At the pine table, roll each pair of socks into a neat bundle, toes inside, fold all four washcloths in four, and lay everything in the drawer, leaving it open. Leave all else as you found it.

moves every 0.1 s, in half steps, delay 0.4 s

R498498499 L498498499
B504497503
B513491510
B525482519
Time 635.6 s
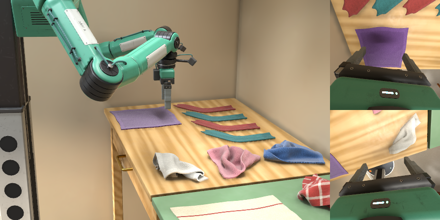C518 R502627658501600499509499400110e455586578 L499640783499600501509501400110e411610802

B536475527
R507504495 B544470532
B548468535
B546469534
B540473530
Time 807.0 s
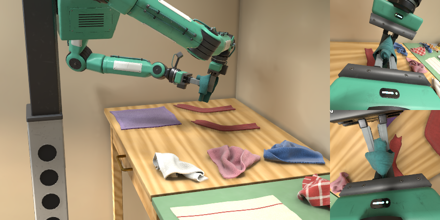C518 R549639746478597506530500595009e532573655 L546634745593522470474482405013e405611783

L494496499
L491496500
L488496501
L486494501
L485494503
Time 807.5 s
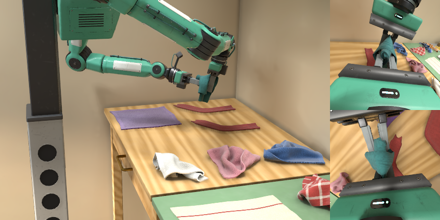C518 R549639746478597506530500595009e532573655 L546633746593522470474482405013e404611783

L482494504
L480494503
L484494501
L491496500
L496498498
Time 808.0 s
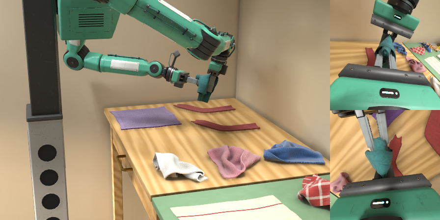C518 R549639746478597507530500595009e532573655 L542633747593522470474482405013e401609784

hold
hold
hold
hold
hold
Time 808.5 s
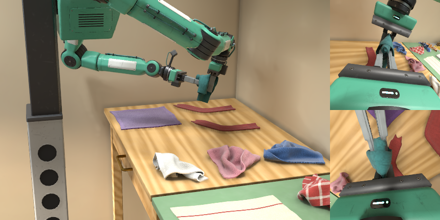C518 R549639746478597506530500595009e532573655 L540632747593522470474482405013e399609785

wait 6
L488496501
L479492505
L474492507
L475492505
L475492505
L475492505
L475494505
L475492505
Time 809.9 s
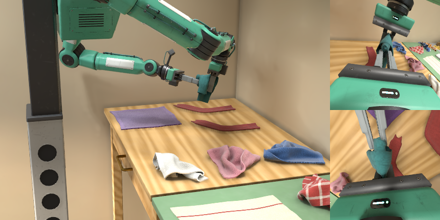C518 R549639746478597506530500595009e532573655 L536631749593522470474482405013e395607787

L475492505
L477492506
hold
hold
L499498497
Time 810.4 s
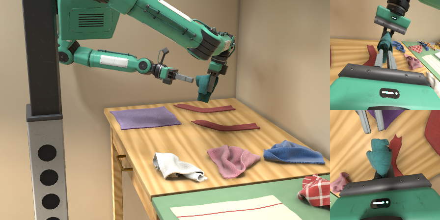C518 R549639746478597506530500595009e532573655 L530630750593522470474482405013e390604789

hold
hold
R500500475500500496500
R500504453498500490500
R501510442498502490500
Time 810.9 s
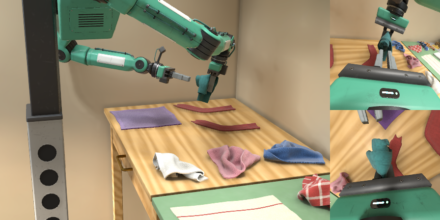C518 R549639746478597506530500595009e532573655 L528629751593522470474482405013e387602790

R500510445498502492500
R498512449496500491500
R496516452497500489500
R493518458497500489500
R492518460496500491500
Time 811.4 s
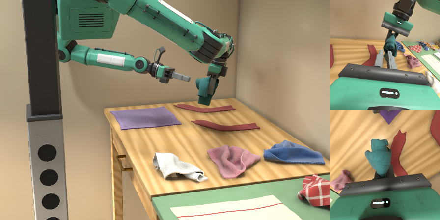C518 R550640737484599506531499595009e534575643 L527629751593522470474482405013e387602790

R490518463496500491500
R490520468498500490500
R487520473498500490500
R486522475500500491500
R483526480506500492500
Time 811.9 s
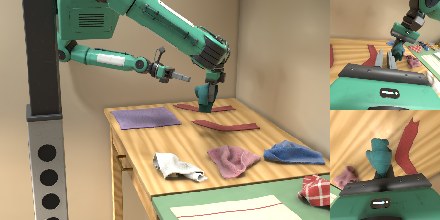C518 R548645726493600502531500595009e534577633 L527629752593522470474482405013e387602791

R480530483513500493500
R476536485517500493500
R478538486519500494500e483520459
R478538486519500494500
R478536486519500494500
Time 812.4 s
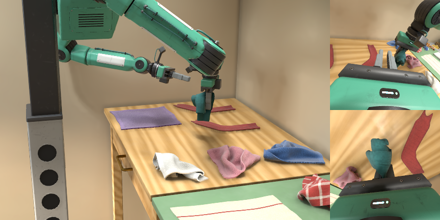C518 R545652720502600505531495595009e532581625 L528629752593522470474482405013e387602791

R476536485519500494500
R478532482519500494500
R485530474520500492500
R486528470523500492500
R487526464524500493500
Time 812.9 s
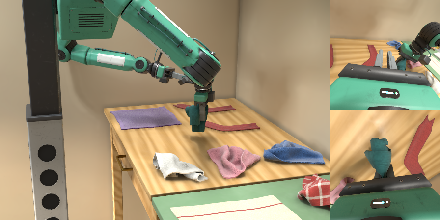C518 R539662716507597521530478593009e526587613 L528629751593522470474482405013e387602791

R488524462524500493500
R489522460523500492500
R488520462524500490500
R488520462525502491500
R486518463524502493500
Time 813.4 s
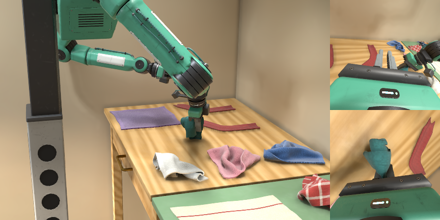C518 R536670709513591540528458586009e518592597 L528629751593522470474482405013e387602791

R486516463524500493500
R487514466523500492500
R492508477514500494500
R496502491
hold
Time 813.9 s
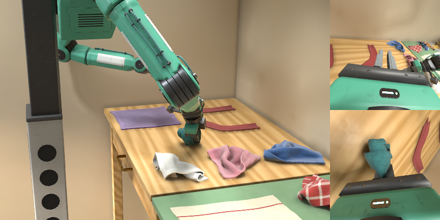C518 R533675700518580557525440576009e509594585 L528629751593522470474482405013e387602791

R500502500500500500500
hold
hold
hold
R498498504500500500510
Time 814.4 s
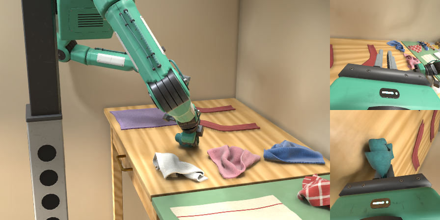C518 R531677695521573565523431569008e503594578 L528629751593522470474482405013e387602791

R498494508498500499513
R496496507
R498496508499500502509
R501492507
R501496503500500500509
R501494503
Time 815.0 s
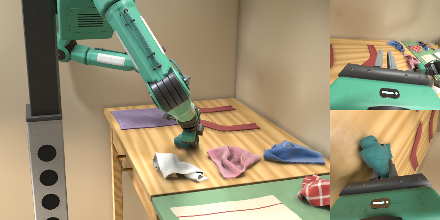C518 R532676696521572566522431569021e503595578 L528629751593522470474482405013e387602791

R502496501
R506494501
R510494498
R513494493
R518494491
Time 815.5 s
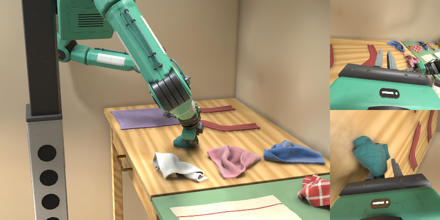C518 R532674698521572566522431569038e504594579 L528629751593522470474482405013e387602791

R522494489
R523496487
R522496484
R522492484498500499500
R517490484493500501500
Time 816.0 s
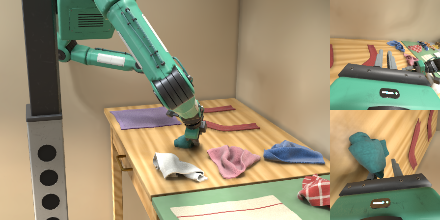C518 R535673697521572566523431569038e506592579 L528629751593522470474482405013e387602791

R515484485486500504500
R513476484483500507500
R514464482480500508500
R512454482477500508500
R512446482477500508500
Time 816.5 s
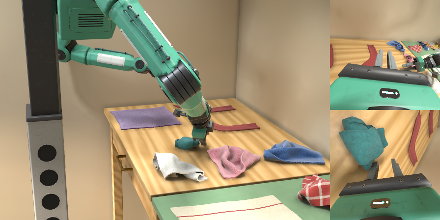C518 R541672693521575563523434571038e513586578 L528629751593522470474482405013e387602791

R512440482478498507500
R509440480478498507500
R505460487486500504500
R500486496495500502500
hold
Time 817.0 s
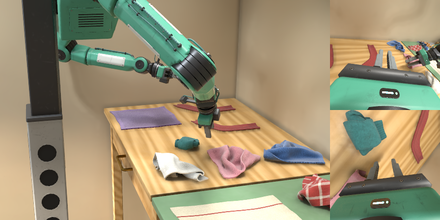C518 R545662689516586549527449581038e521577578 L528629751593522470474482405013e387602791

hold
hold
hold
R499498502
hold
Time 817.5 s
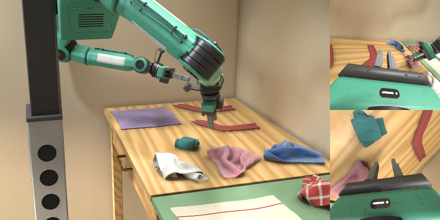C518 R547654686513591540527458587038e526572578 L528629751593522470474482405013e387602791

R499498502
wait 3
R503506506501490480500
R510514515502480462500
R508514523501476455500
R504508527500476453500
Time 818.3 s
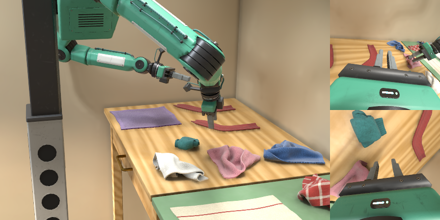C518 R547654686513591540527458587038e526572578 L528629751593522470474482405013e387602791

R497504532498478452500
R492498536498484452500
R489488537498500453500
R487480536498516456500
R489472526502534467500
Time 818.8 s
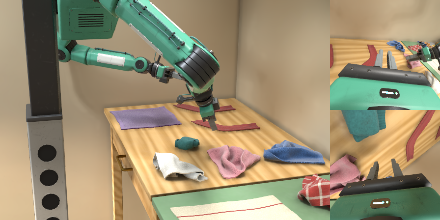C518 R548657693539580546492454588038e521580581 L528629751593522470474482405013e387602791

R492470511504546480500
R493472496506550492500
R491476486507550499500
R490480481509550505500
R487482477511550508500
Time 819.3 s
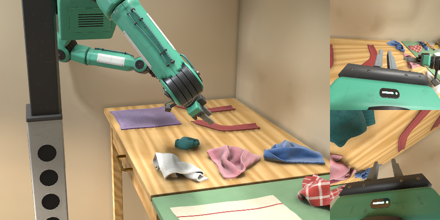C518 R546653700567564537491458590038e513593589 L527629751593522470474482405013e387602791

R485486472510550510500
R482488470512550511500
R480490469513548514500
R481490467512546516500
R479492466513546518500
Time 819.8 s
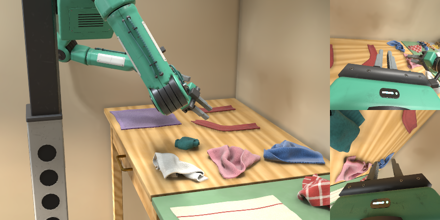C518 R544647695575566505538451578038e501604599 L528629751593522470474482405013e387602791

R478494465513546518500
R479496464515544519500
R479496464517544520500
R479498462517544520500
R481498463517544520500
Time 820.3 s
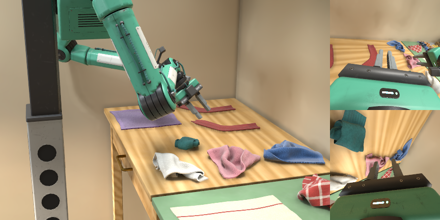C518 R539645686561578484574452547038e492610603 L528629751593522470474482405013e387602791

R484498462518542521500
R485498460521542520500
R486498454522542518500
R488498450523542517500
R492498446524542515500
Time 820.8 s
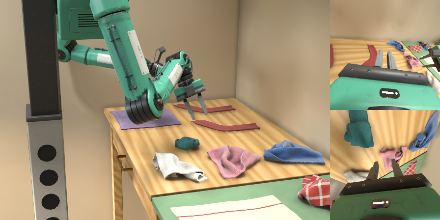C518 R535645678538590477593463510038e484613603 L528629751593522470474482405013e387602791

R495498441525544513500
R494498434524544510500
R493496424525544509500
R488498412521544507500
R485498401518544505500
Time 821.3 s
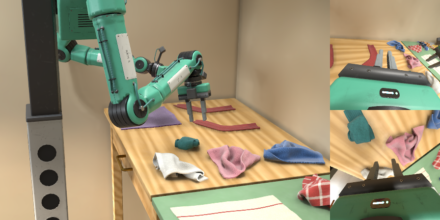C518 R532645663513599490591484462038e470616597 L528629751593522470474482405013e387602791

R476500397514540503500
R468500395511536501500
R460502397505530503500
R451502400500526504500
R445502403495524504500
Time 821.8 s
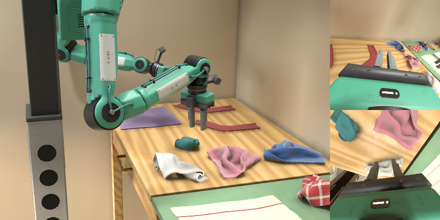C518 R529645639506600506569501428038e451613585 L528629751593522470474482405013e387602791

R438500404493522505500
R433496405492518507500
R435494413489514508500e433462473
R458496446493508505500
hold
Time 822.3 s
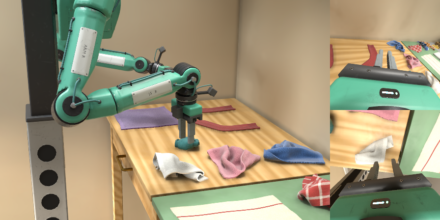C518 R518645614504600506550503414038e433606575 L528629751593522470474482405013e387602791

hold
hold
hold
hold
L518528500490496519523
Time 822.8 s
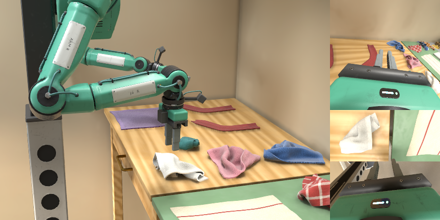C518 R508645599500600501543501410038e420599569 L527629751593522470474482405013e387602791

L538556502479492536500
L543564500475492543500
L538562500478494545500
L529558504482496547500
L522552509486494547500e559522470
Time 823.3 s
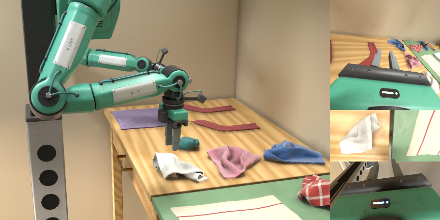C518 R508645599500600501543500410038e420599569 L532635751590531471479471406036e392607786

L515546515492492550500
L510544519496490550500
L510542524499486549500
L509542521502484548500
L509540518502480547500
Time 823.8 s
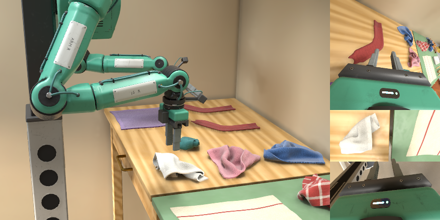C518 R508645599500600501543501410038e420599570 L539649753574559468500453412036e404612779

L508536515505478546500
L506534514509476543500
L502532513510476541500
L498530512511474542500
L494524515512474541500
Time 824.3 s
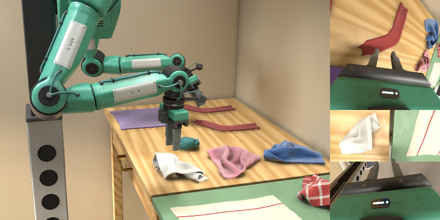C518 R508645599500600501543501410038e420598570 L542661758546586477534459415036e422615775

L491516518515472540500
L489510517517474536500
L492502511511484522500
hold
R496498500
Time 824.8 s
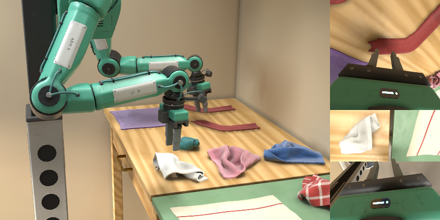C518 R508645599500600501543501410038e419598570 L542669763509599495567490426036e444614768

hold
hold
hold
L498502504
hold
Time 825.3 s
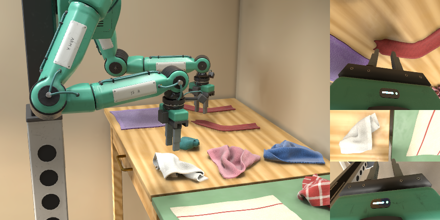C518 R508645599500600501543501410038e419598569 L541669764499600500572500431036e448613767

hold
hold
L497510501
L497520501
L498524499
L498524499
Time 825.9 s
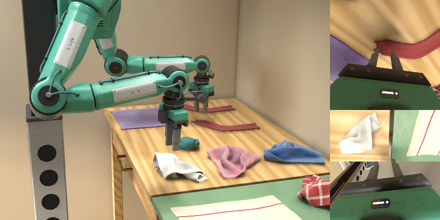C518 R508645599500600501543501410038e419598569 L541670764499600500572500431036e448613767

L498524499
L496524498
L496524498
L496522500
L498512499
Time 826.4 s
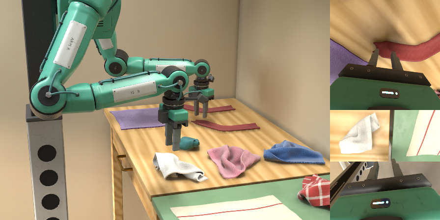C518 R508645599500600501543501410038e419598569 L541676764499600500572500431036e448613766

hold
hold
L497498501
hold
hold
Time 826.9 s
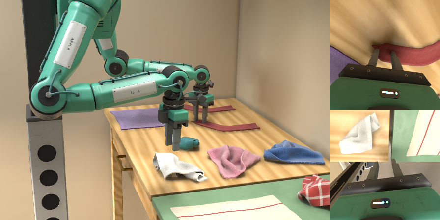C518 R508645599500600501543501410038e419598569 L541681764499600500572500431036e449614765

hold
L497498501
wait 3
L497502501
L497504501
L497504501
L499504502500500500493
hold
L497504501
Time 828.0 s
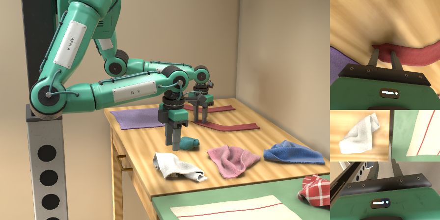C518 R508645599500600501543501410038e419598569 L541681764500600500572500431036e448614765

hold
L497504501500500500493
hold
hold
hold
L497504501500500500494
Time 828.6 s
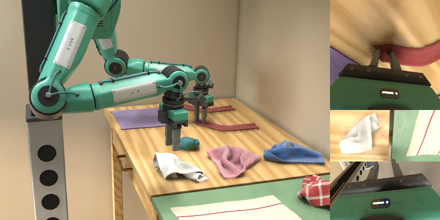C518 R508645599500600501543501410038e419598570 L541681764500600500572500431029e449614765

hold
hold
hold
L497504501500500500493
hold
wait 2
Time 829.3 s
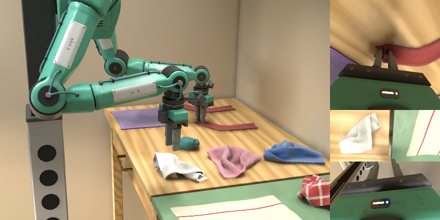C518 R508645599500600501543501410038e419598569 L541681764500600500572500431017e449614765

L497504501500500500497
hold
L496504500500500500503
hold
L497504501500500500497
hold
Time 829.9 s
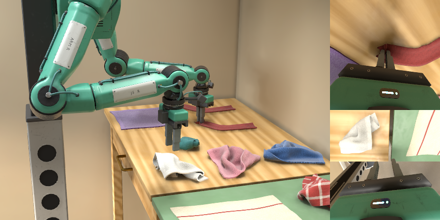C518 R508645599500600501543501410038e419598569 L541681764500600500572500431006e449614765

hold
hold
hold
L497504501500500500504
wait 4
L501476498
L505446496
L507432495500498500500
L510432494501498498500
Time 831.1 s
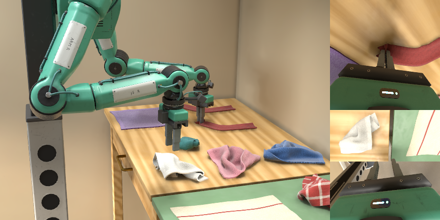C518 R508645599500600501543501410038e419598569 L541681764500600500572500431003e449614765

L517434493500496496500
L523436494498492495500
L526438493498490492500
L528438494498492492500
L528438494499492493500
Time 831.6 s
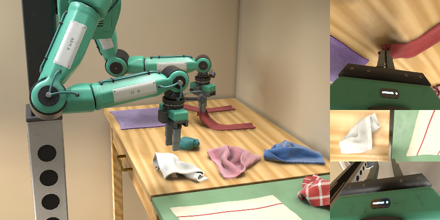C518 R508645599500600501543501410038e419598569 L544665762502600500573499432003e450613766

L528438494499490493500
L525436491499490493500
L522432489501490494500
L520426488502488496500
L519424485502488496500
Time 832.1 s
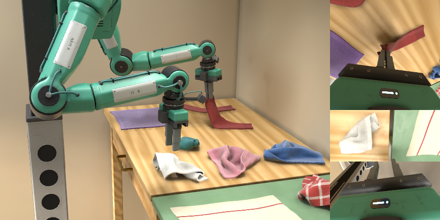C518 R508645599500600501543501410038e419598569 L552649760508600499579493439003e456611764

L518434483502488496500
L511450479504488497500
L503472470504490497500e516496483
L490488459501492498500e501504480
L475498448500492500500
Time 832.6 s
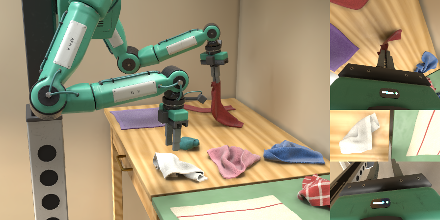C518 R508645599500600501543501410038e419598569 L558630756513599502584490447003e464609760

L462500439500494500500
L454498437500494500500
L449498439500494500500
L448500448
L448504457499498502500
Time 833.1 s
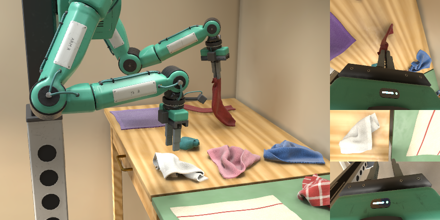C518 R508645599500600501543501410038e419598569 L555627744513599505588490454003e463610753

L445508462499498502500
L442510465
L440514468e450516492
L443514472
L461510484
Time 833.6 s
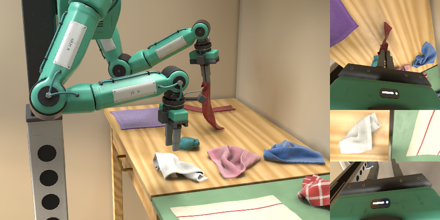C518 R508645599500600501543501410038e419598569 L542628730513599505590491456003e453615745

hold
hold
hold
hold
hold
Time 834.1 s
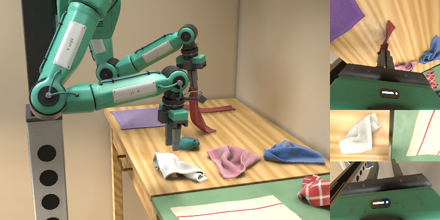C518 R508645599500600501543501410038e419598569 L530631724513599506590491457003e443618743

hold
L497498501
L494504499
L481518492
L468530488
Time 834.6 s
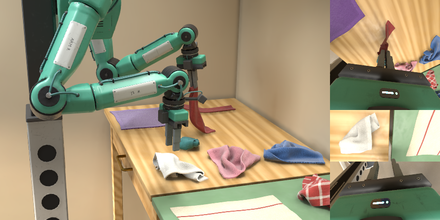C518 R508645599500600501543501410038e419598569 L531631724512599505590491457003e444618743

L461536488
L462536491
L464538492
L465538493498500499500
L466538496497500496500
